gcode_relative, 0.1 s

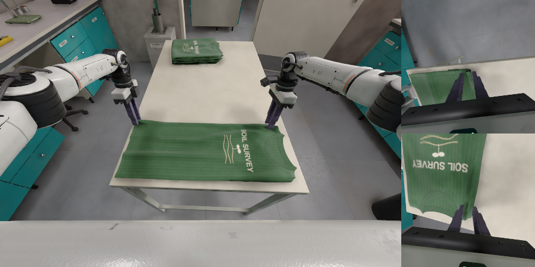R 555 -312 836, -23 1 -97, 97 -4 -23, 26. L 578 295 835, -23 1 -97, 97 -3 -23, 26. Base. Head 0 55. Camera 142 0 1346, 57 0 -82, 0 -100 0

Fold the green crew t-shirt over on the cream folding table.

T1 G91 G1 X1.2 Y1.0 Z8.6 A0.0 B-1.3 C0.0 S34.4
T2 G91 G1 X1.3 Y-0.9 Z8.6 A-0.1 B-1.3 C0.0 S34.2
